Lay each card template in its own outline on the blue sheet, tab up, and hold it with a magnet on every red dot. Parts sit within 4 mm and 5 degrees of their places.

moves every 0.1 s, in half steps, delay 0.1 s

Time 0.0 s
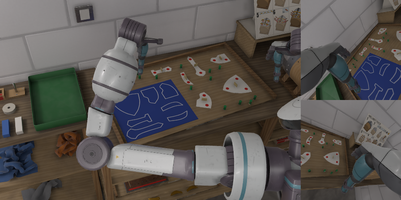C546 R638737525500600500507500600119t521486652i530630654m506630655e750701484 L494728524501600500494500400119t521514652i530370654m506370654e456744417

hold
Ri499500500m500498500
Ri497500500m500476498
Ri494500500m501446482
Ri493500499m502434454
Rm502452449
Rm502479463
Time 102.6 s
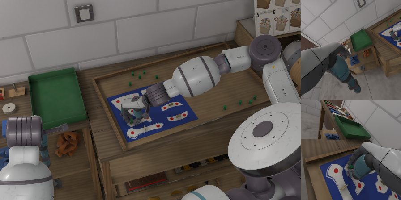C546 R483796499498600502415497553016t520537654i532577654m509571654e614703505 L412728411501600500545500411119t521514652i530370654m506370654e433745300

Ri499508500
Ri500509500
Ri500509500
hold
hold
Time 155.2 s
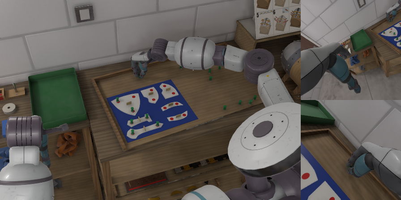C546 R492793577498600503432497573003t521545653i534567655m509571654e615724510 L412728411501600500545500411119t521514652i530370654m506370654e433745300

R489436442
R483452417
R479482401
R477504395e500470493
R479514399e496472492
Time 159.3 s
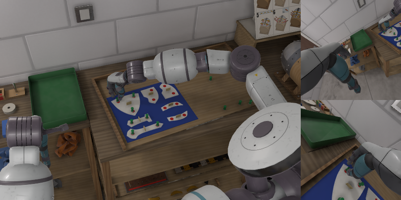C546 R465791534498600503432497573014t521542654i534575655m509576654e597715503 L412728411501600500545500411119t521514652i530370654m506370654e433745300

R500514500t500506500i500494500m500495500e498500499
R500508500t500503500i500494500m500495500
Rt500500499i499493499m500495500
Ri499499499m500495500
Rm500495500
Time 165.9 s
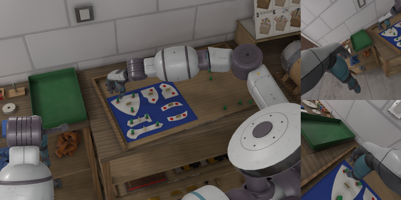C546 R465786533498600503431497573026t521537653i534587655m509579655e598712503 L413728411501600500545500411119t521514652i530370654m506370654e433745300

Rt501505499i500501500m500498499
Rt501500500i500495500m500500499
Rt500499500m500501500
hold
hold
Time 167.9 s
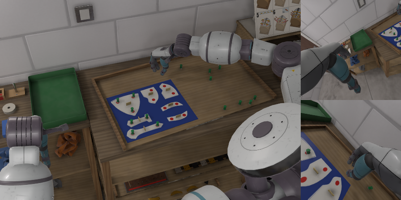C546 R519785575498600503432496573022t521537653i534579655m509579654e642716511 L413728411501600500545500411119t521514652i530370654m506370654e433745300

R585498570e551514499
R586504568e544522501
R584502568e540520500
R575512560e536522499
R559520548e524524501
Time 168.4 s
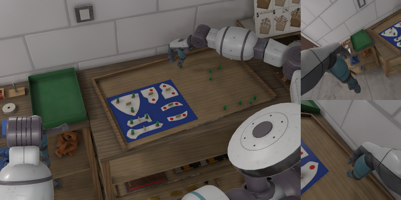C546 R542785593498600503432497573022t521537653i534579655m509579654e655720511 L413728411501600500545500411119t521514652i530370654m506370654e433745300

R535526529e516516499
R514528511
R500512503
hold
hold
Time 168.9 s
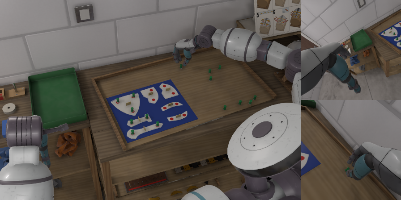C546 R548790598498600503432497573022t521537653i534579655m509580654e659724511 L412728411501600500545500411119t521514652i530370654m506370654e433745300

hold
R502510501t500501500i500499500m500499500
R504518501t500504500i500495500m500496500
R504524501
R502520501t500504500i500495500m500496500
R500514500t500504500i500495500m500496500
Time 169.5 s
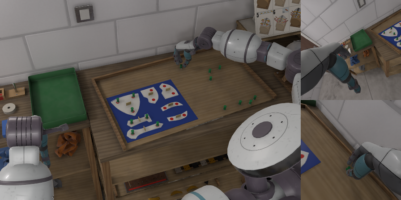C546 R549793598498600503432497573016t521540653i534575655m509576654e659726511 L412728411501600500545500411119t521514652i530370654m506370654e433745300

R500508500t500504500i500495500m500496500
Rt500504500i500495500m500496500
R500502500t500499500i500499500m500496500
Rt500499500m500496501
Rm500496500
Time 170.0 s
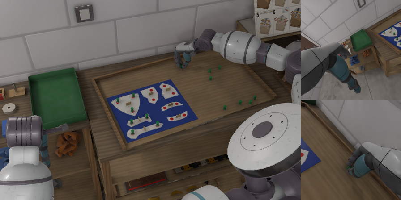C546 R549795598498600503432496573006t521544653i534570655m509571654e659727511 L412728411501600500545500411119t521514652i530370654m506370654e433745300

Rm500495500
Rt500503499i499498499m500500499
hold
Ri500497499m500501499
R500496500i500498500
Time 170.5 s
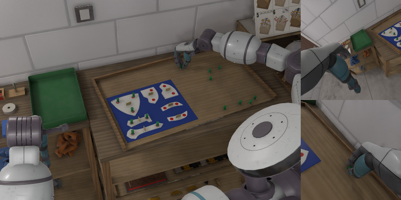C546 R549796598498600503432497573005t521543653i534570654m509568654e659727511 L412728411501600500545500411119t521514652i530370654m506370654e433745300

R500478500m500499500
R496458495
R483440472500494500500e501470496
R467438447500486500500e503462492
R451454425500470500500
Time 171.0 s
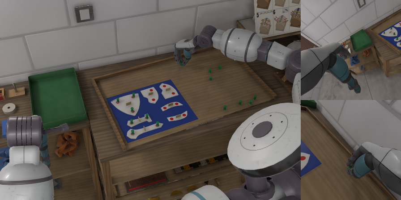C546 R547788596498600503431496572005t521544653i534570655m509568654e660724511 L413728411501600500545500411119t521514652i530370654m506370654e433745300

R444482412498454499500
R442500408498446499500
R440502407498442499500e485524506
R440502407497442500500e477524507
R440500404497442500500e468524509
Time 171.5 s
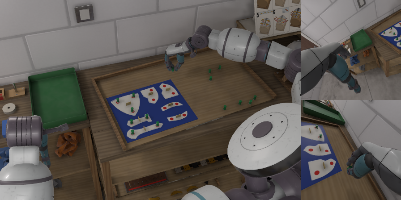C546 R533782574498600502409497541005t521544653i534570655m509568654e658724511 L413728411501600500545500411119t521514652i530370654m506370654e433745300

R440502404497442500500e460528510
R437502404497442500500e453530509
R437506407497442500500e443530509
R440516410497444500500e438532508
R450536424497458500500e451534505
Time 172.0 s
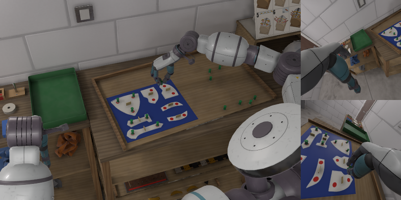C546 R518783550497600501401497490005t521544653i534570655m509568654e648730513 L413728411501600500545500411119t521514652i530370654m506370654e433745300

R464558442497476500500e464536505
R481560468497490500500e483532502
R493546490500496500500e494524501
R500526500e500512500
R500510500
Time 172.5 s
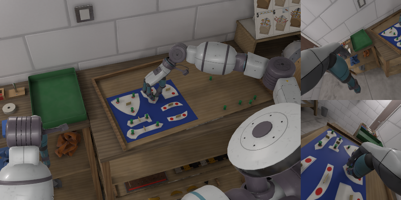C546 R509794537497600499405497469005t521544653i534570655m509568654e640738514 L412728411501600500545500411119t521514652i530370654m506370654e433745300

hold
Rt500502500
R500500500
R498500499
R498500496
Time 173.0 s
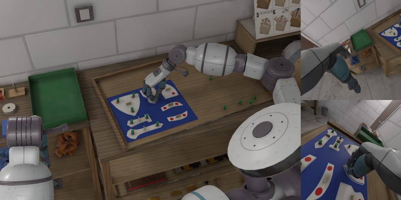C546 R509796537497600499405497469004t521544653i534569655m509568654e640738514 L412728411501600500545500411119t521514652i530370654m506370654e433745300

R498500496i500499500
R498500499
hold
hold
hold
